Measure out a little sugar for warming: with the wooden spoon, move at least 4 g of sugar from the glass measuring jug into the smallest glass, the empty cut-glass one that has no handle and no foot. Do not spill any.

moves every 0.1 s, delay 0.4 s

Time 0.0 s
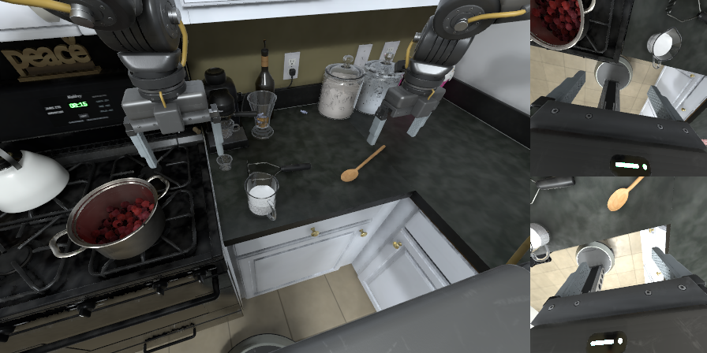C548 R582587362500600500596500528110e614497312 L466570327500600500596500528110e430475274

hold
R500497500 L500498500
R500491500e500492500 L500492500e500492500
R500483500e500483500 L500483500e500483500
R500475499e500476500 L499475499e500476499
R500472499e499474499 L499472499e500475498
R499472499e499475499 L500472499e500475498
R499474500e499475500 L500474500e500476499
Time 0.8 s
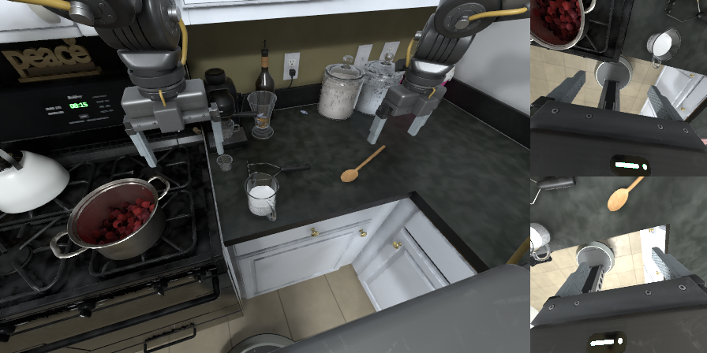C548 R582586362500600500596500528110e614497311 L466569327500600500596500528110e430476274

R500478500e500477500 L500478500e500477500
R500478500e500477500 L500477500e500477500
R500478500e500478500 L500478500e500477500
R500478500e500478501 L500478500e500478501
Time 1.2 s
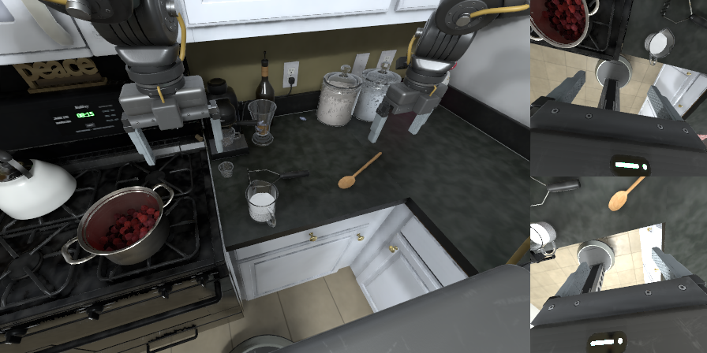C548 R582585362500600500596500528110e614497311 L466568327500600500596500528110e430476273

R500483500e501480502 L499483499e500479503
R500490500e501488502 L500491499e499486503
L500498500
R500500500 L500500501
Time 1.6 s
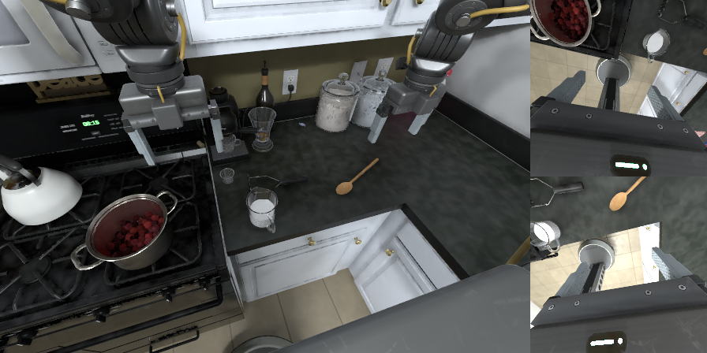C548 R582585362500600500596500528110e614497311 L466568327500600500596500528110e430476273

hold
hold
hold
hold
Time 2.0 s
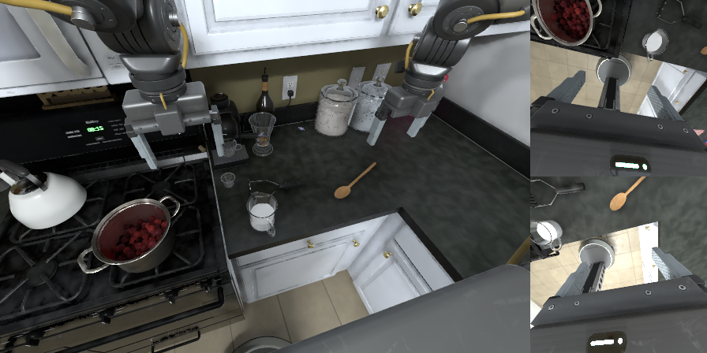C548 R582587362500600500596500528110e614497312 L466570327500600500596500528110e430475274

R501499501501500500500
R503498504503499501500
R507497508505499502500
R510495511507498502500
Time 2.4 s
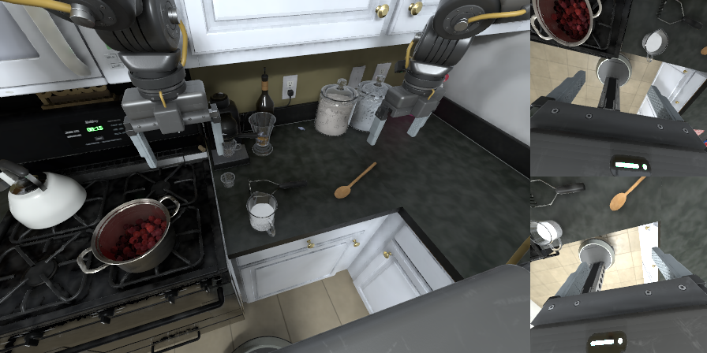C548 R582587362500600500596500528110e614497312 L466570327500600500596500528110e430475274

R514494514510498503500e520509489
R517492516512498503500e525513486
R521491519514498503500e530518483
R524489522516498503500e531520481
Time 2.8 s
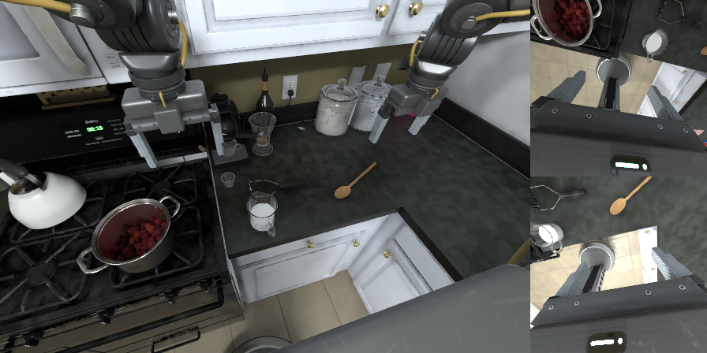C548 R584586364498600504596500528110e616497310 L466570327500600500596500528110e430475274

R527489524518498502500e533525479
R530488524520498502500e534530478
R533488524521499501500e534536477
R536488524522500500500e534542477
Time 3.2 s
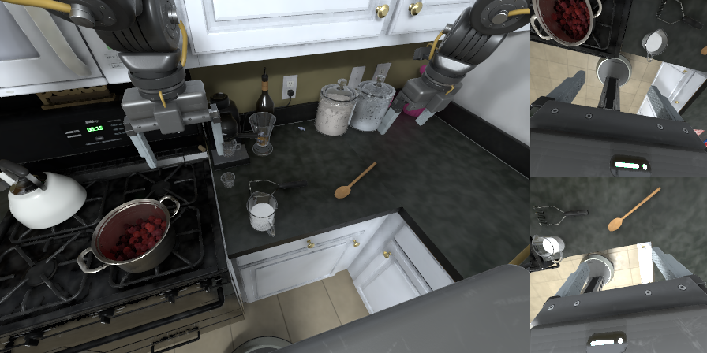C548 R591583371494598520595499531110e625501305 L466570327500600500596500528110e430475274

R537490523522501499500e530548480
R538492523522502498500e528555481
R538495522522504497500
R537498520520505496500
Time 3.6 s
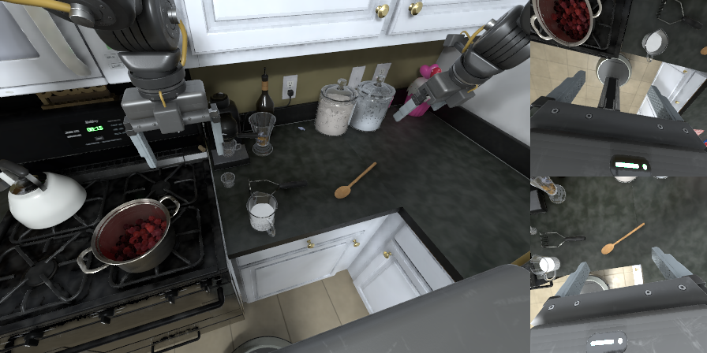C548 R603578380491589545594493533110e638513297 L466570327500600500596500528110e430475274

R534501518519506496500
R531504517517507495500e504572497
R526509516515508495500e496574503
R521513517513509494500e488573508
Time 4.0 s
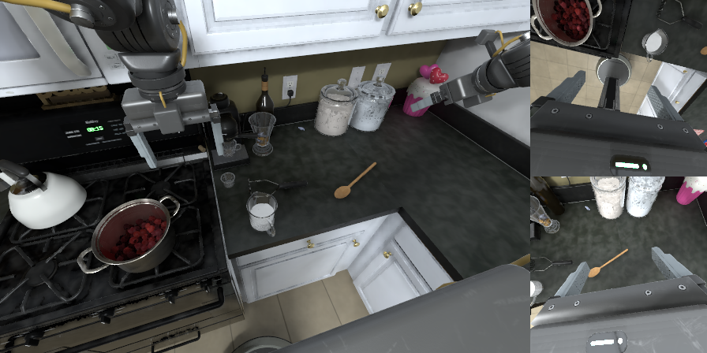C548 R618576389495572569595482526110e649533289 L466570327500600500596500528110e430475274

R517516518511511495500e480572513
R518516520510515497500e472568518
R520519522507519499500e465563524
R517525520503521501500e457558529
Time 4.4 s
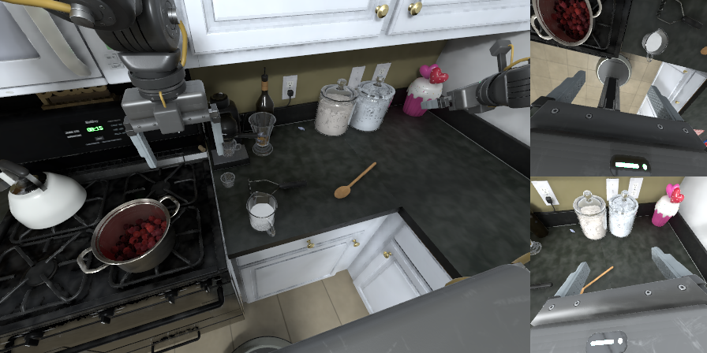C548 R629578396505556583595472513110e651560288 L466570327500600500596500528110e430475274

R508530517498521502500e451551532
R496536514493519503500e446545534
R484538512489516505500e443536535
R475539510487516508500e442528534
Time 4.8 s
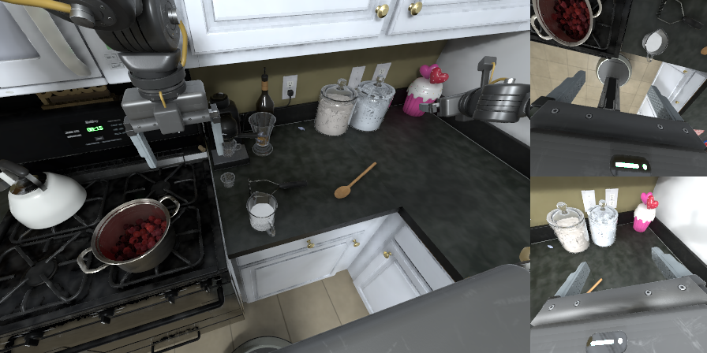C548 R637585404524546585594468490110e641586294 L466570327500600500596500528110e430475274

R474540508486519515500e443518533
R479539505486523521500e452507530
R482538502487525524500e461500526
R481535498487524523500e468497522
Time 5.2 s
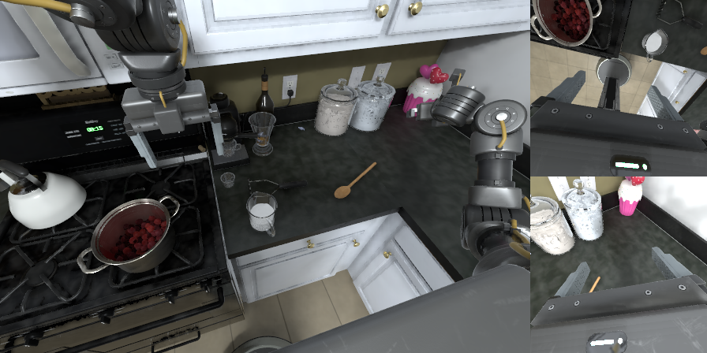C548 R635599409540556573591471471110e621604307 L466570327500600500596500528110e430475274

R476532495487521521500e472496518
R471528494486517519500e474495516
R469524493487514517500
R469518493488511515500
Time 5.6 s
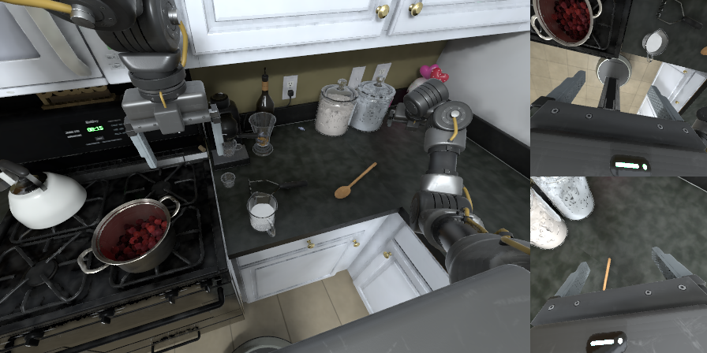C548 R626614411539578548585489449110e602608319 L466570327500600500596500528110e430475274

R471514493490510513500
R476510494491507510500
R482508495493505508500
R488504497496503505500
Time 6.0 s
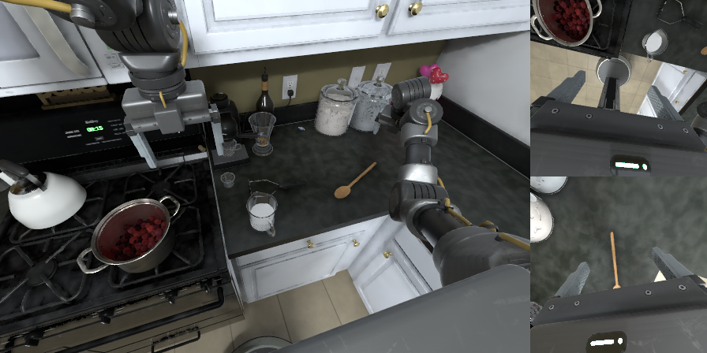C548 R615624409526593525573498432110e591606326 L466570327500600500596500528110e430475274

R493502498498502503500
R497500499
hold
hold
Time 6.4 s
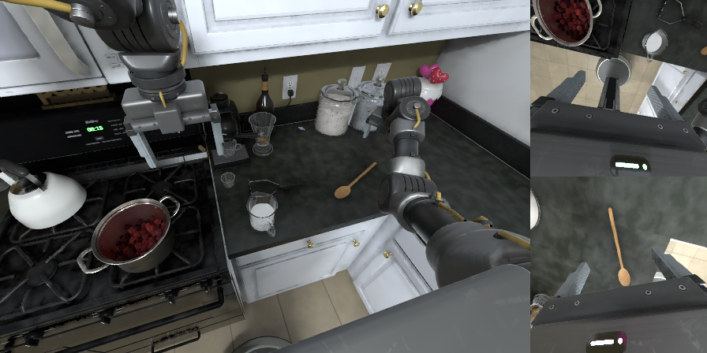C548 R607628407514598513567500426110e585604330 L466570327500600500596500528110e430475274

hold
R501505500500500500460
R501512501500500500460
R501524503500500500460
R502534504
R503544505500500500460
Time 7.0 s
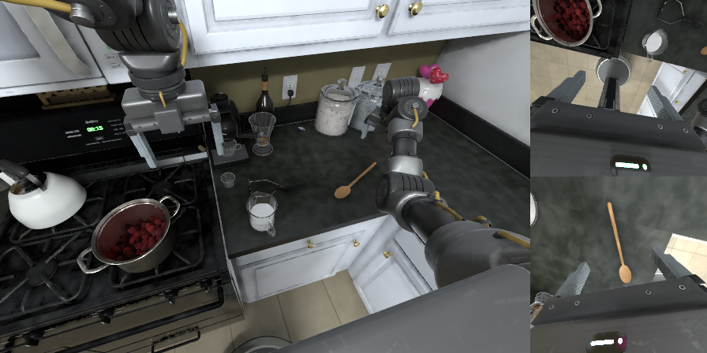C548 R605629407513598512566500425110e584604330 L466570327500600500596500528110e430475274

R503549506500500500465
R502548506
R502542505
R501530503
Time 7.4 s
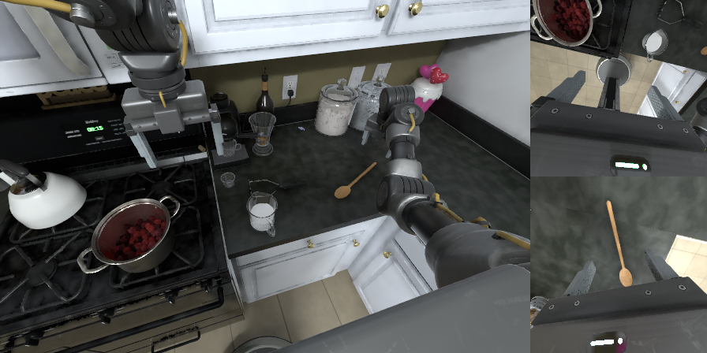C548 R606637408513599511566500425080e585605329 L466570327500600500596500528110e430475274

R501518502
R500508501
hold
hold
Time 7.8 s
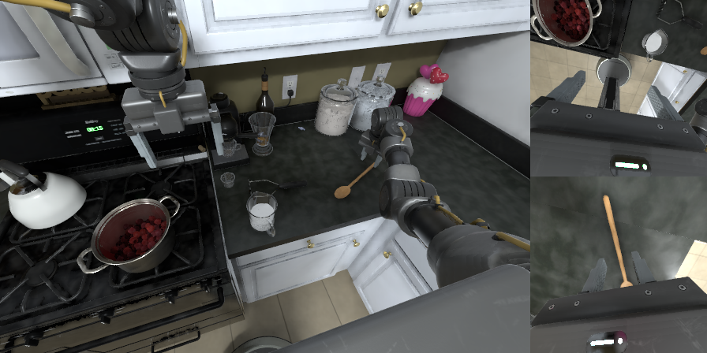C548 R607655410513599511566499425045e586606328 L466570327500600500596500528110e430475274

hold
R500505500
R501512501
R501521501
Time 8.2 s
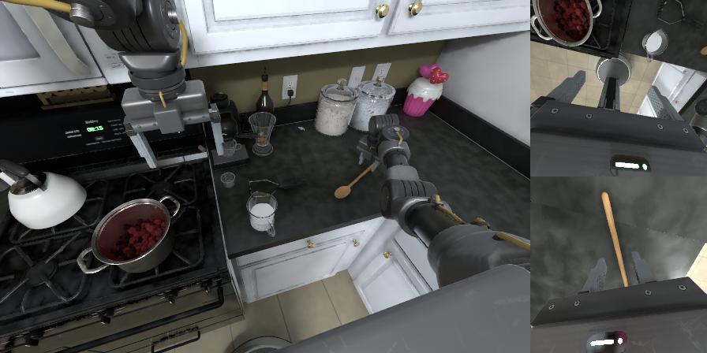C548 R607660410513599511566500425045e586606328 L466570327500600500596500528110e430475274

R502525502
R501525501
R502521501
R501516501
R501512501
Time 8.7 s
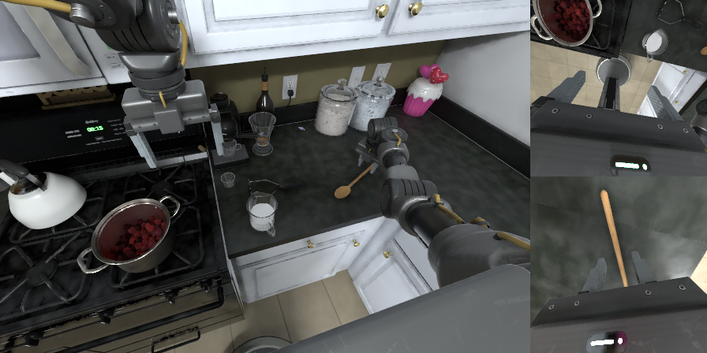C548 R607664411513599511566500425045e586605329 L466570327500600500596500528110e430475274

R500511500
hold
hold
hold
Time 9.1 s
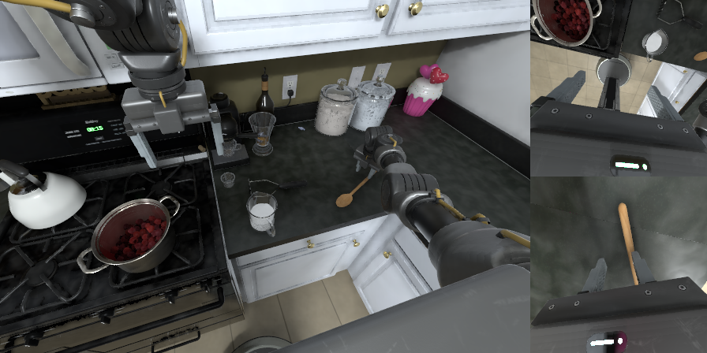C548 R608672412513599511566500425045e586602331 L466570327500600500596500528110e430475274

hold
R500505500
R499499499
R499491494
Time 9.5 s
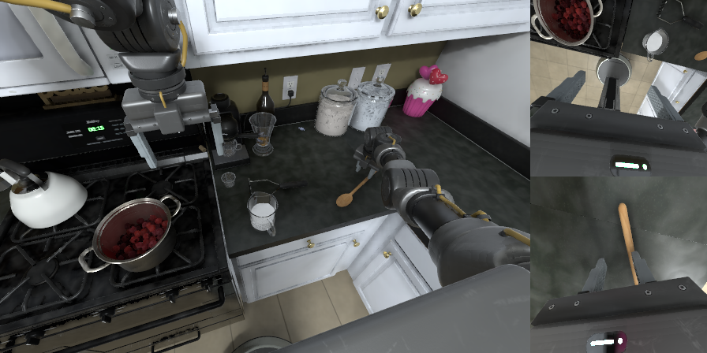C548 R609672412514598511566499425046e587600333 L466570327500600500596500528110e431475275

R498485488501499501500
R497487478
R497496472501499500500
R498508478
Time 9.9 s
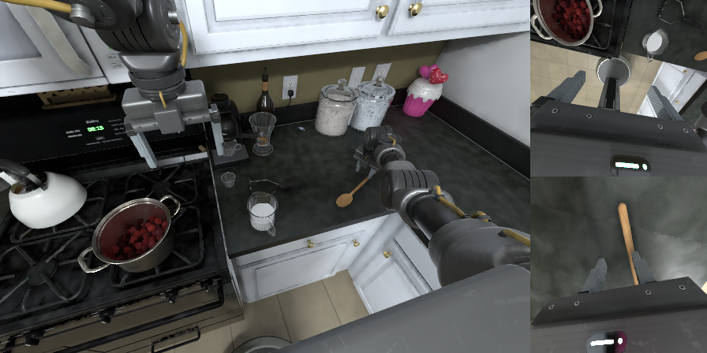C548 R608672412514599511566499425045e586602331 L466570327500600500596500528110e430475274

R499516489
R500518498
R500516499
R500508500
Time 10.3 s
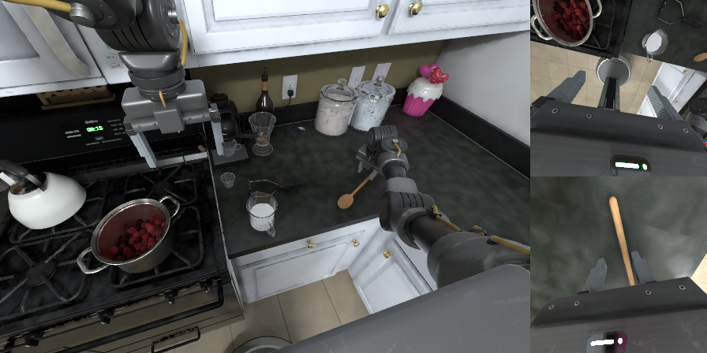C548 R607668405513598512567500426045e586614322 L466570327500600500596500528110e430475274

hold
hold
hold
hold
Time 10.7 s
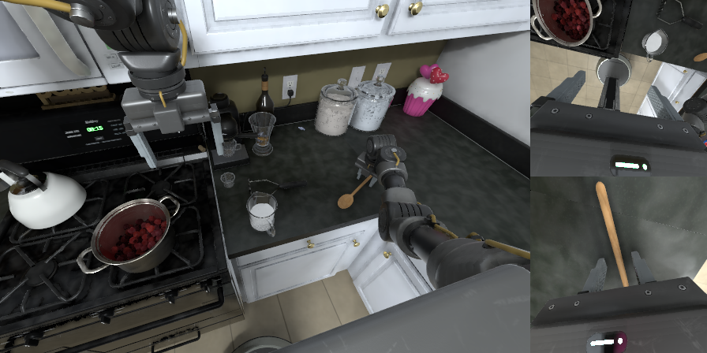C548 R607675401513598512567500426045e586617319 L466570327500600500596500528110e430475274

R500500500499499502483
R500498499498499505500
R500497498496499509500
R500498497495498511500
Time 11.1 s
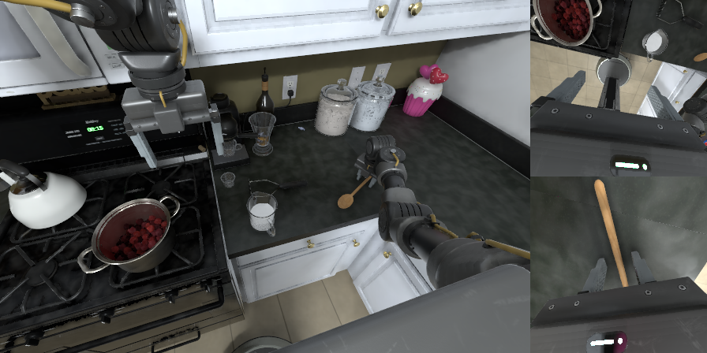C548 R607675402513598512567500426045e586617319 L466570327500600500596500528110e430475274

R500500497496498511500
R500502498497499508500
R500502499
hold
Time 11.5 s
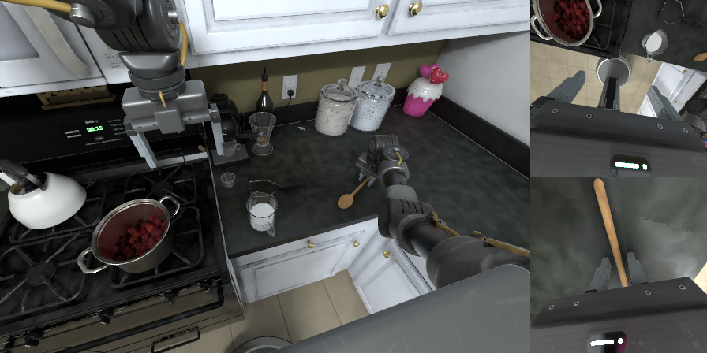C548 R607675401507599509568502426028e586615321 L466570327500600500596500528110e430475274

hold
hold
hold
R500500500500500500472
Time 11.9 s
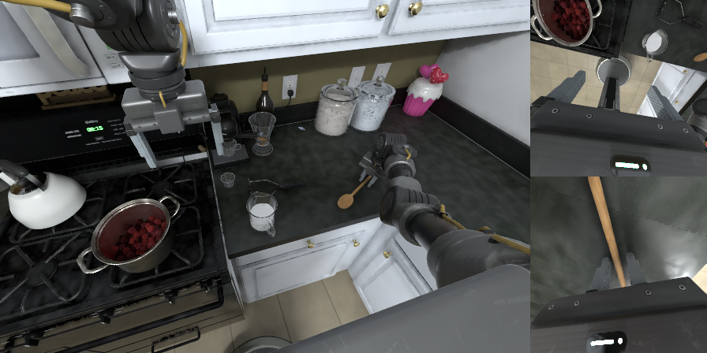C548 R607675401495600505568507427028e587610324 L466570327500600500596500528110e430475274

hold
hold
hold
hold
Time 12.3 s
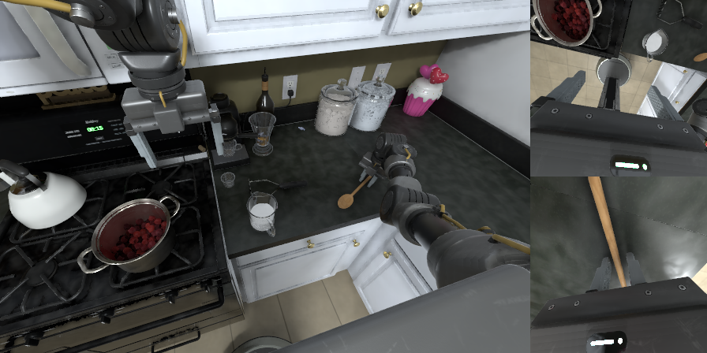C548 R607675401495600505568507427028e587610325 L466570327500600500596500528110e430475274

hold
hold
R498494500
R497487499
R494474499501500499500
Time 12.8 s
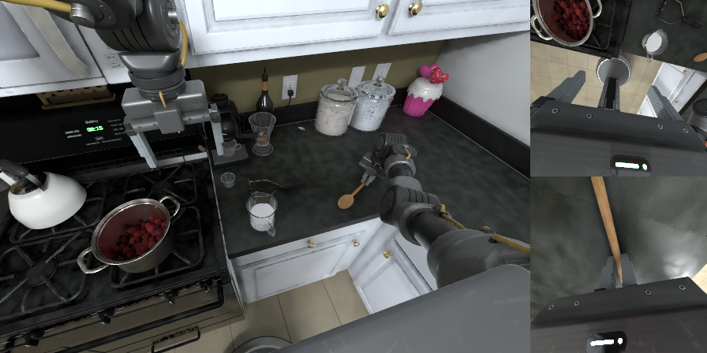C548 R607675401495600505568507427011e587610325 L466570327500600500596500528110e430475274

R490463499502499498500
R480454502503497496500
R471452504504494495500
R462456507505491493500
R456460510507489492500
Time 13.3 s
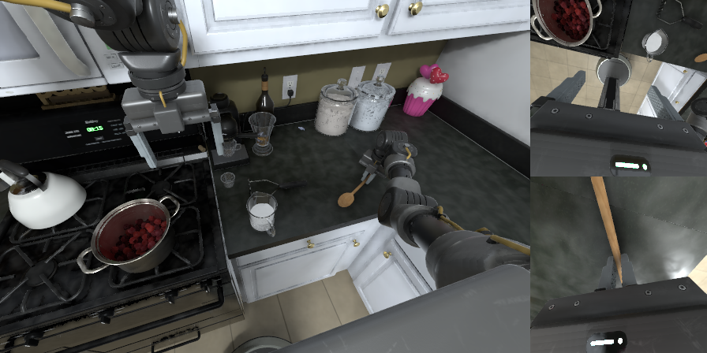C548 R606670400496600505568507427011e586612324 L466570327500600500596500528110e430475274

R451464510507487491500
R449466509508487492500
R448468507509487492500
R447470506509486493500
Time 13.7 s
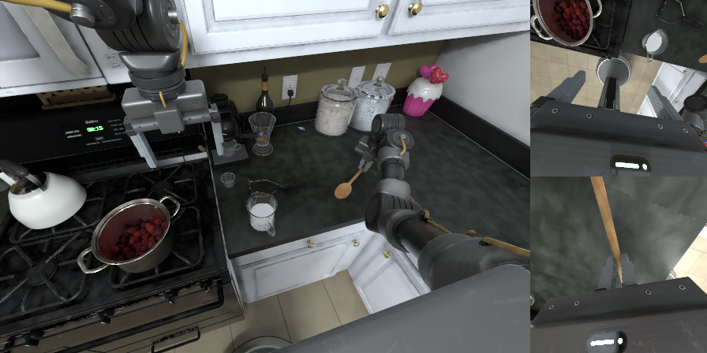C548 R596653402502599511574506433011e578615323 L466570327500600500596500528110e430475274

R445471504510485493500
R444472503510486493500
R444474500510486494500
R444474498511486495500
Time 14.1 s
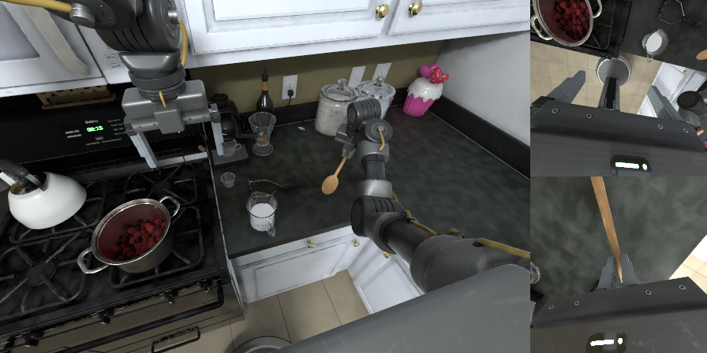C548 R577639406511597523585503447011e569617322 L466570327500600500596500528110e430475274

R443474496512485495500
R444475494512486495500
R442475491512485496500
R443476489512485497500
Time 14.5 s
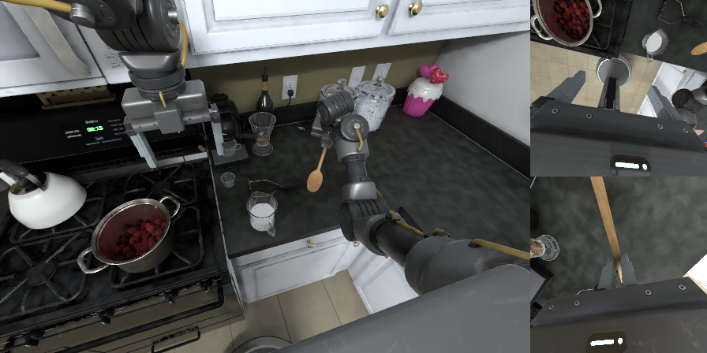C548 R556628407514591538593500464011e562618322 L466570327500600500596500528110e430475274

R443476487513485498500e485501497
R444477485513485499500
R443478482514485500500
R446481481514486500500
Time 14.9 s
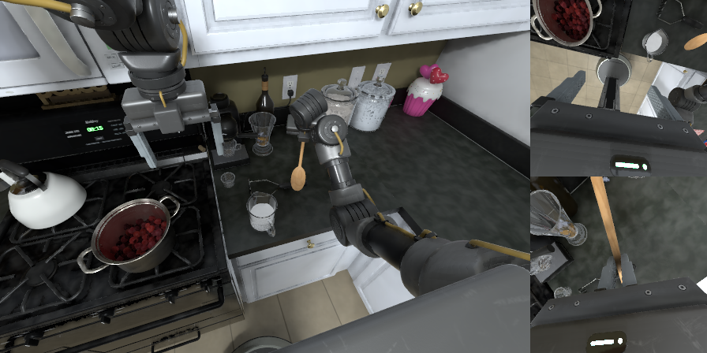C548 R533618405511583555599498483011e556619321 L466570327500600500596500528110e430475274

R451487481513489500500
R460495484511492501500
R472501489508495501500
R484505493504497501500
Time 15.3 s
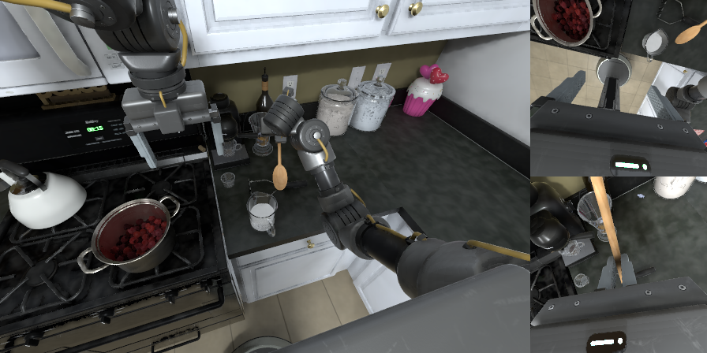C548 R511609399500571570600497503011e552619320 L466570327500600500596500528110e430475274

R494504497
R498503499500500501500
hold
hold
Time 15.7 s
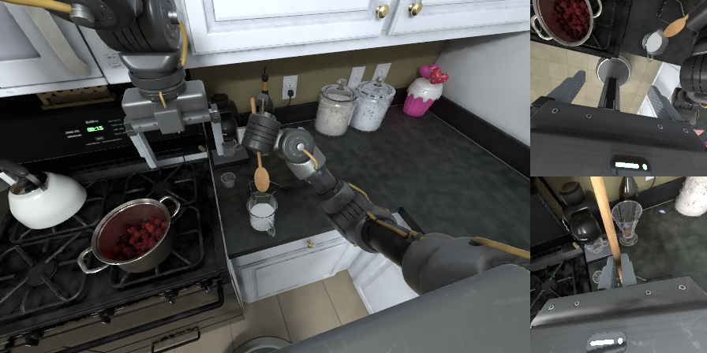C548 R494606392491559580599496514011e557616324 L466570327500600500596500528110e430475274

hold
R500505497500498501500
R501510493500497502500
R502517489500496502500
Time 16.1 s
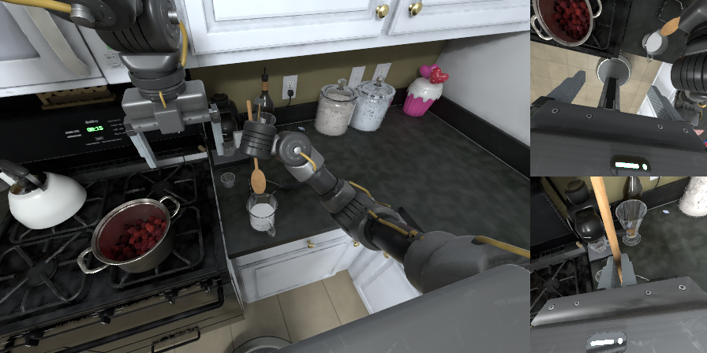C548 R492607392490558581599497515011e558615324 L466570327500600500596500528110e430475274

R502521486500497502500
R503525484500498501500
R503525484500499501500
R503526484
